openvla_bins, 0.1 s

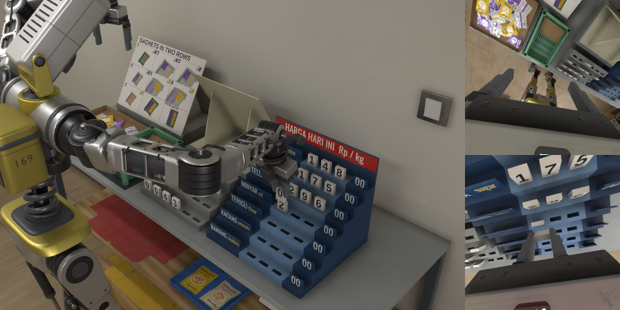R 134 96 1444, 19 72 67, 71 37 -60, 29. L -381 -357 1677, 2 85 53, 88 23 -41, 110. Base. Camera 1043, -2 -85 -53

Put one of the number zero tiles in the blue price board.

136 133 129 128 128 128 44 128 128 128 128 128 128 255 128 128 128
